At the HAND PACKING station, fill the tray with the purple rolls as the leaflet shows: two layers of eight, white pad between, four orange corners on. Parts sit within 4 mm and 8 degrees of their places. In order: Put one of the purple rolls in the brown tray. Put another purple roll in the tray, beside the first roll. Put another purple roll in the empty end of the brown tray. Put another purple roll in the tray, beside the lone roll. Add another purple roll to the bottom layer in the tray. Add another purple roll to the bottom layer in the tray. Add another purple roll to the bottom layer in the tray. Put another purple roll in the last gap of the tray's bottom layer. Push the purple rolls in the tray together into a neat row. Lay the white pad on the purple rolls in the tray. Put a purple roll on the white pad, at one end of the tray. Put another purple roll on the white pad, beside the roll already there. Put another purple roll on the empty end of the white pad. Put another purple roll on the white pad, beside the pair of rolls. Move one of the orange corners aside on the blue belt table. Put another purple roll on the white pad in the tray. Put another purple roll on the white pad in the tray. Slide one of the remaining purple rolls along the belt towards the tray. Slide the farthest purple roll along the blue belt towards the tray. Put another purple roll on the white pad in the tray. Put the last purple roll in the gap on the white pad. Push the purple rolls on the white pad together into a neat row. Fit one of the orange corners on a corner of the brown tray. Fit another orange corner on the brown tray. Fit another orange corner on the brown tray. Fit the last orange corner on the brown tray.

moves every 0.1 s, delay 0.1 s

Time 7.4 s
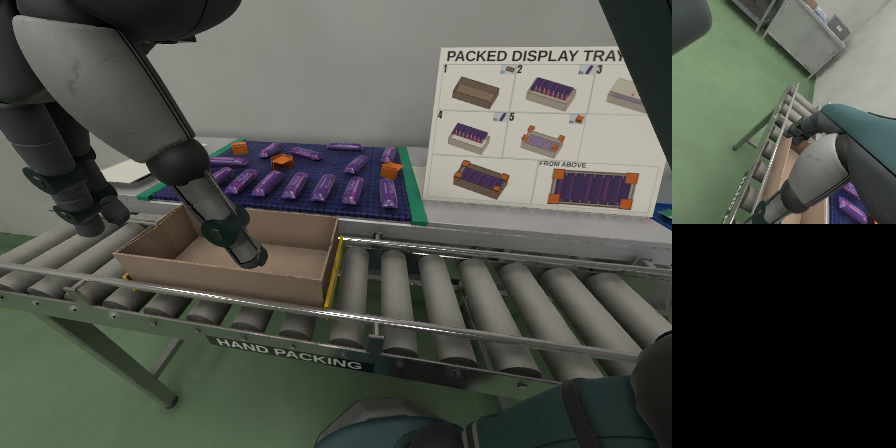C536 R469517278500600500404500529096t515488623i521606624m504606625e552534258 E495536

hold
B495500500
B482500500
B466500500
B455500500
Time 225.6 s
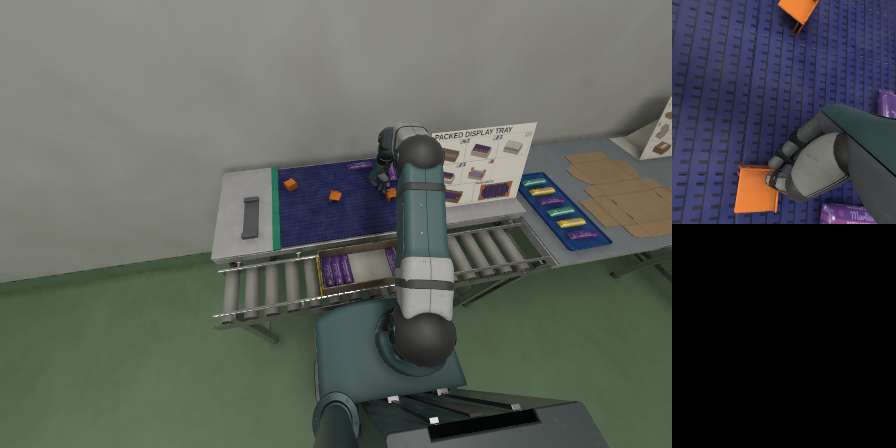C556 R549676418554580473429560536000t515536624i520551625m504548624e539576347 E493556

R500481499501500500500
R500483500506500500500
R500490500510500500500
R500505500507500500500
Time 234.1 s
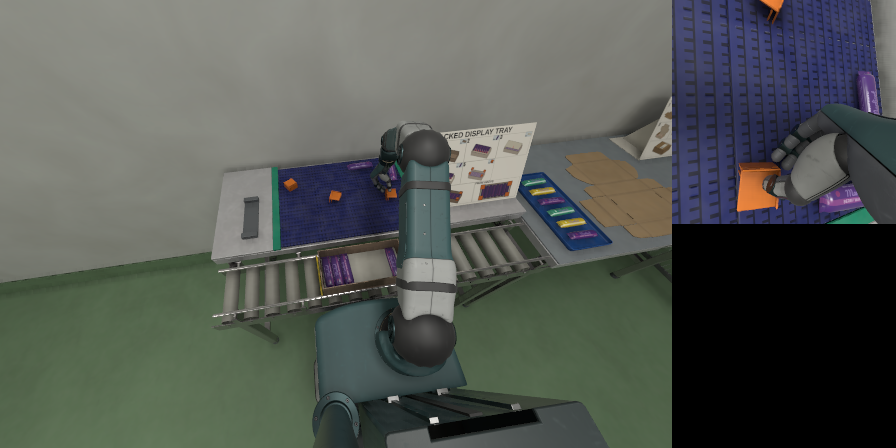C556 R550676419549583473436555554018t515530624i521563626m504563625e540572345 E493556

R500484500
R501476500497503500500
R503472501493509501500
R504481502492511501500
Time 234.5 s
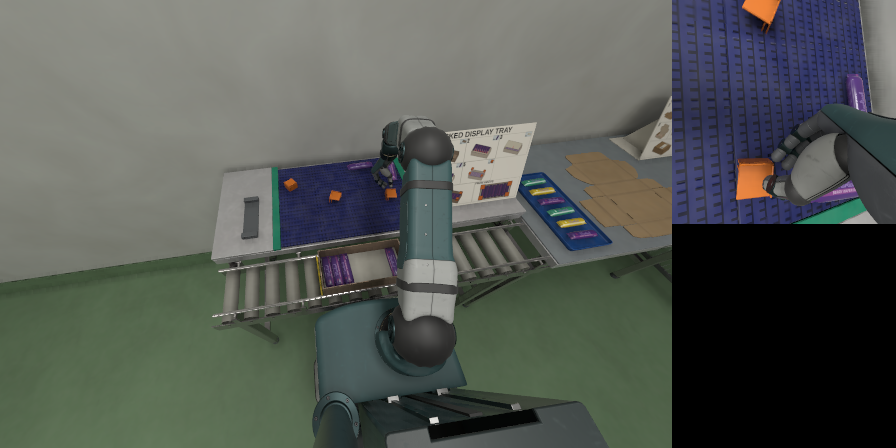C556 R550668419548582469438556554018t515530624i521563626m504563625e540569344 E493556

R503499502494508501500
R501508501496505500500
hold
hold
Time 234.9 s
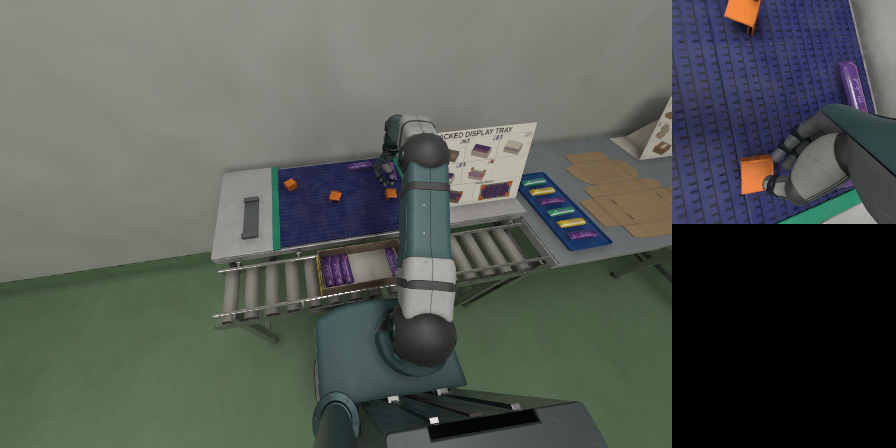C556 R551667419543580457443560556018t515530624i521563626m504563625e541574346 E493556

R500500500
hold
R500507501
R500517501500501500500
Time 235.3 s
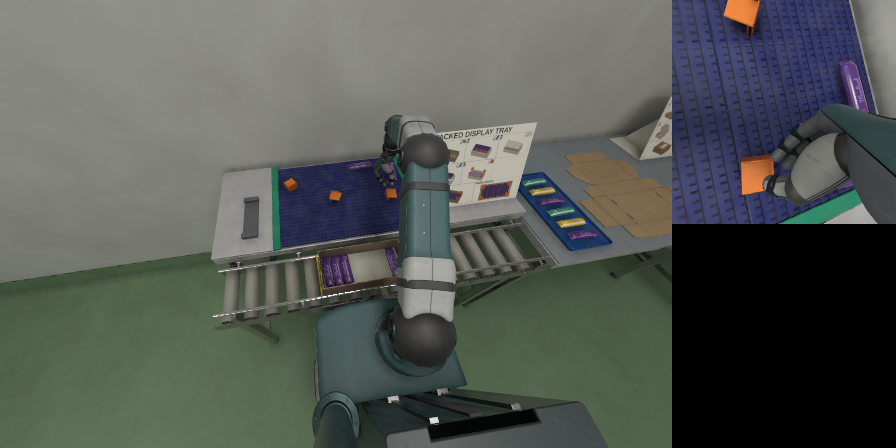C556 R551667420543580458443560556018t515530624i521563626m504563625e541575346 E493556

R500523501
R500522501
R500515500
R500506500
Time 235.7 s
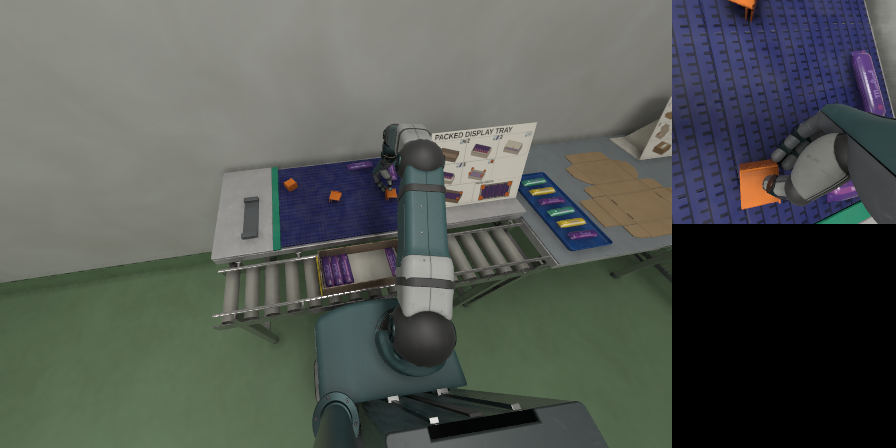C556 R551676420542580457444560557018t515530624i521563626m504563625e541579348 E493556

hold
hold
Rt500505500i500493499m500496500
hold
Ri500494500m500496500
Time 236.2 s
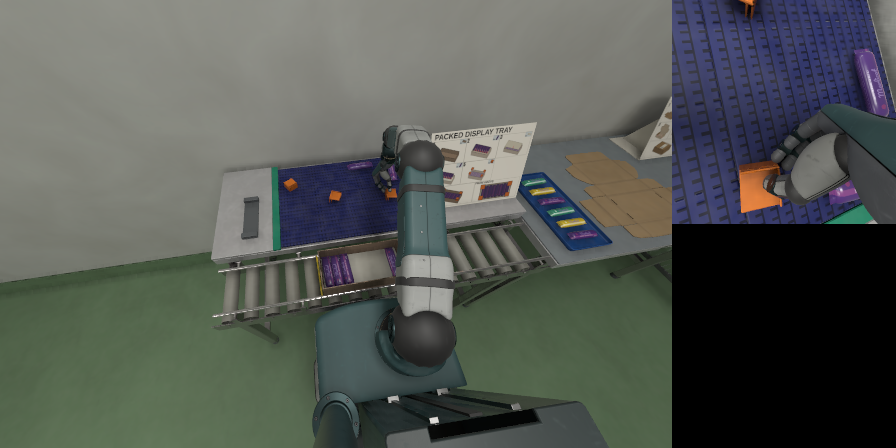C556 R551677420542580457444560557013t515532624i521560625m504561625e541580349 E493556

Rt500499500i500495500m500496500
Rt500499500i500501500m500496500
Rm500496500
Rm500495500
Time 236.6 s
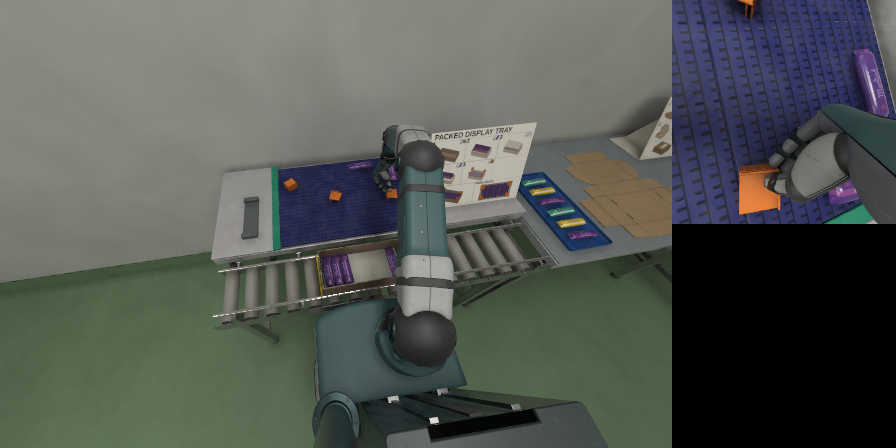C556 R551677420542580457444560557008t515533624i521556625m504556625e541580349 E493556

Rm500496500
Rt500502500i500499500m500501500
Rt500506498i500496499m500500499
Rt501508498i500495499m500500499
hold
